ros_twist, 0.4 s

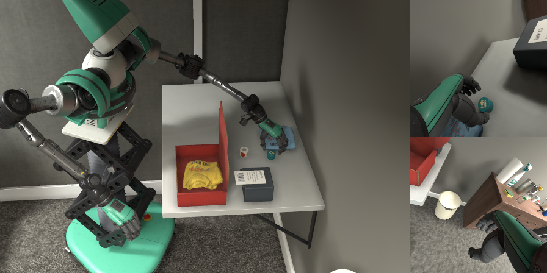R 286 -457 89, 0 0 -100, 100 -10 0, 50, tips 15 14 125, 21 79 125, 4 79 125, -13 80 121, -28 82 109. L 673 159 46, 8 -2 -100, -97 22 -8, 56, tips 15 -11 124, 21 -82 126, 4 -82 125, -13 -83 121, -27 -85 110. Base. Camera 871 -1501 1381, -22 76 -61, 96 28 0

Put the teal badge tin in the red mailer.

right_twist: {linear: {x: 0.000, y: 0.000, z: 0.000}, angular: {x: 0.00, y: 0.00, z: 0.00}}
right_gripper: {position: 0.050}
right_thumb: {thumb_x: 0.000, thumb_y: 0.000, thumb_z: 0.000}
right_index: {index_x: 0.000, index_y: 0.000, index_z: 0.000}
right_middle: {middle_x: 0.000, middle_y: 0.000, middle_z: 0.000}
right_ring: {ring_x: 0.000, ring_y: 0.000, ring_z: 0.000}
right_little: {little_x: 0.000, little_y: 0.000, little_z: 0.000}
left_twist: {linear: {x: 0.001, y: 0.000, z: -0.049}, angular: {x: -0.01, y: 0.03, z: 0.00}}
left_gripper: {position: 0.056}
left_thumb: {thumb_x: 0.000, thumb_y: 0.000, thumb_z: 0.000}
left_index: {index_x: 0.000, index_y: 0.000, index_z: 0.000}
left_middle: {middle_x: 0.000, middle_y: 0.000, middle_z: 0.000}
left_ring: {ring_x: 0.000, ring_y: 0.000, ring_z: 0.000}
left_little: {little_x: 0.000, little_y: 0.000, little_z: 0.000}
cmd_vel: {linear: {x: 0.000, y: 0.000}, angular: {z: 0.000}}
